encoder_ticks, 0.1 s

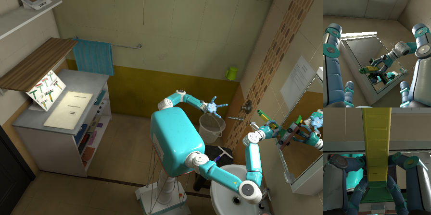R joints 102 94 -67 127 -140 53 -57, 504 -317 658, 99 12 4, 6 -71 70, 38, tips 0 -25 121, 25 0 122, 0 26 122, -25 0 121. L joints 53 49 -50 123 -130 -36 -60, 336 27 564, -11 -70 70, -99 6 -9, 126, tips 0 73 123, 73 0 123, 0 -73 123, -73 0 123. Torso joints 560. Base. Camera -511 -802 1541, 32 66 -68, 92 -37 7
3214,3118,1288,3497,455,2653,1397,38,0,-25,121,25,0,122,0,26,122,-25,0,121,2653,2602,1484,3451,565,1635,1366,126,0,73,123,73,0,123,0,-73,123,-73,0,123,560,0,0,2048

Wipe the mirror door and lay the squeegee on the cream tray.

3224,3084,1274,3482,438,2664,1407,23,0,3,103,-16,-7,87,0,-8,101,12,-9,98,2653,2602,1484,3450,565,1634,1367,126,0,72,123,73,0,123,0,-73,123,-73,0,123,560,0,0,2048
